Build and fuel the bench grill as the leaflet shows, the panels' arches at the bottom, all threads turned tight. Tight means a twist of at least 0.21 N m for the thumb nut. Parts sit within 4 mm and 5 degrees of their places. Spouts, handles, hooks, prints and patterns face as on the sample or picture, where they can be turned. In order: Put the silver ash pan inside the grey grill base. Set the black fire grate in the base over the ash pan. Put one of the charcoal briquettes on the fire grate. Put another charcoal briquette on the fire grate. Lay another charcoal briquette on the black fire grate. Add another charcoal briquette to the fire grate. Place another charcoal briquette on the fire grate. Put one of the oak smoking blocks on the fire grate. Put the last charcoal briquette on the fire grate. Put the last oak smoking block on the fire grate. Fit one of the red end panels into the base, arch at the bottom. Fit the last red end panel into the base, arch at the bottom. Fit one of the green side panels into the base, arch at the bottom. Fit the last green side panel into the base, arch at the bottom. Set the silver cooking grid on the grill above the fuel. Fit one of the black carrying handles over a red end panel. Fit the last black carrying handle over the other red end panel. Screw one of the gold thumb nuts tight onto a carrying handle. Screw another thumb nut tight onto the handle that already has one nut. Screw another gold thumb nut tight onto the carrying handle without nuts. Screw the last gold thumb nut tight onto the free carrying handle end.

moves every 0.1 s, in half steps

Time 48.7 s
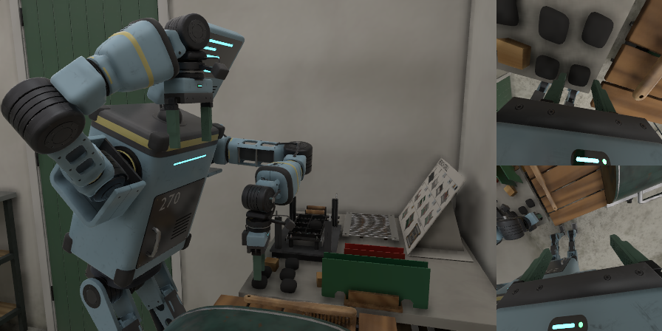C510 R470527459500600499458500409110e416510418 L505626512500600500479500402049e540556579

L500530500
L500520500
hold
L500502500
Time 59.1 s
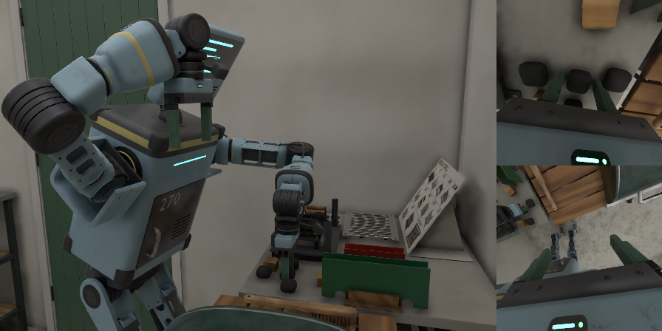C510 R470527459501600499458500409110e416510418 L526631522501600499467500406052e544558595

L500500500500500500497
hold
L500500500500500500497
hold
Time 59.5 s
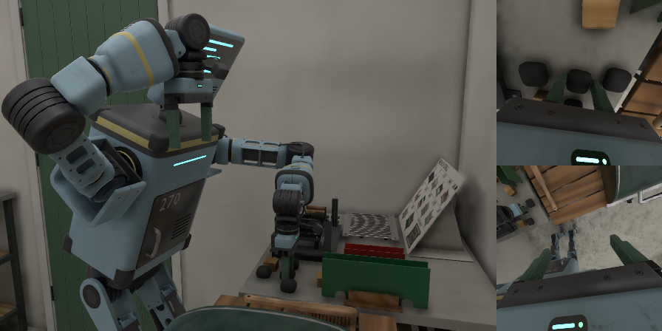C510 R470527459500600499458500409110e416510418 L526631522501600499467500406046e544558595

L500500500500500500497
hold
L500500500500500500497
hold
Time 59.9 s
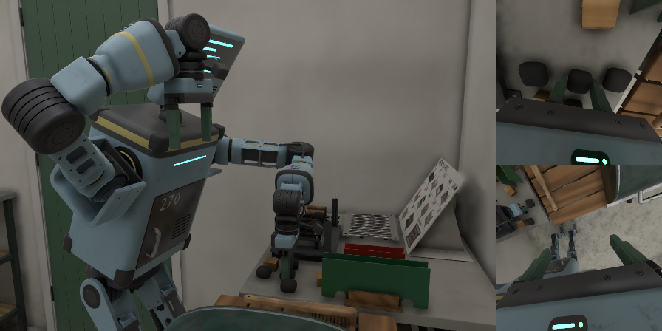C510 R470527459500600499458500409110e416510418 L526631522501600500467500406041e544558595

L500500500500500500497
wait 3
L502488501
L502474504500502500500
L508452514500510500500
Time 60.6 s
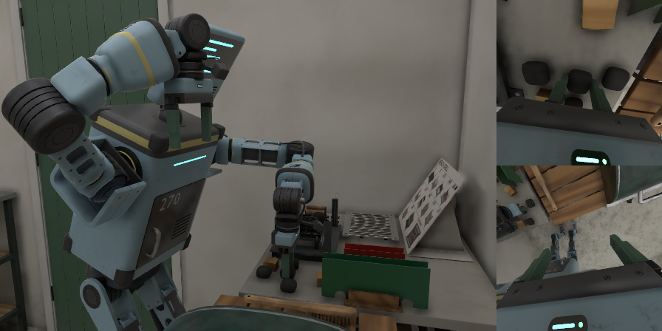C510 R470527459500600499458500409110e416510418 L526629522501600500467500406041e544556596

L514436529500518500500
L521434544500528500500
L527442557500534500500
L530452564502538501500e498466568
